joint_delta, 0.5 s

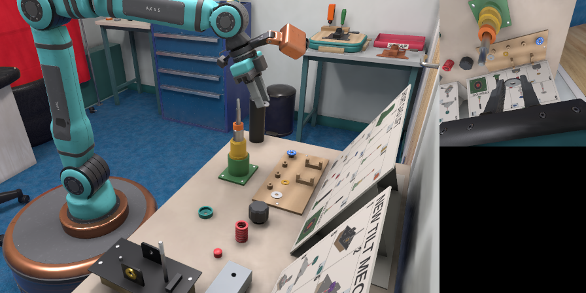R joints 6 -3 100 -4 58 13, 717 -79 240, 40 -10 -91, 30 95 2, 28. Camera 781 -970 606, -18 85 -50, 98 19 -3

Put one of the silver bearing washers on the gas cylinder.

R510401584491409456472
